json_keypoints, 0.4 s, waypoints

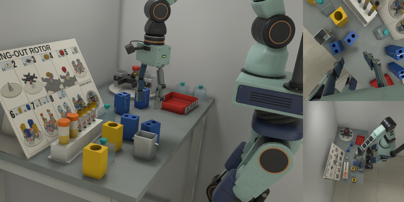R 354 220 127, 0 0 -100, 91 -41 0, 74. Base. Camera -4 1139 468, 33 -88 -33, -92 -38 9
{"arm": {"points": [353.1, 220.2, 247.4, 310.6, 239.1, 127.1, 396.6, 200.7, 127.6]}, "base": [0.0, 0.0, 0.000]}

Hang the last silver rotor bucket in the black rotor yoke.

{"arm": {"points": [300.1, 356.1, 228.5, 252.8, 357.1, 108.6, 347.1, 355.8, 108.5]}}
